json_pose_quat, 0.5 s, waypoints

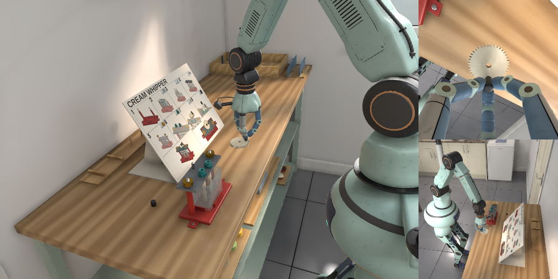R 381 -196 926, 0 -2 -100, 5 -100 2, 7, tips 0 -13 146, 12 7 146, -8 4 146. Base. Camera 96 679 1421, 38 -79 -49, -91 -40 -7
{"arm": {"position": [0.381, -0.196, 0.926], "rotation": [0.009, 1.000, 0.026, -0.002], "gripper": 0.007, "thumb": [0.000, -0.013, 0.146], "index": [0.012, 0.007, 0.146], "middle": [-0.008, 0.004, 0.146]}, "base": [0.000, 0.000, 0.000]}

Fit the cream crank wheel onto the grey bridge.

{"arm": {"position": [0.423, -0.082, 1.000], "rotation": [0.008, 0.945, 0.326, -0.006], "gripper": 0.000, "thumb": [0.000, 0.002, 0.138], "index": [-0.008, -0.004, 0.133], "middle": [0.010, -0.006, 0.133]}}
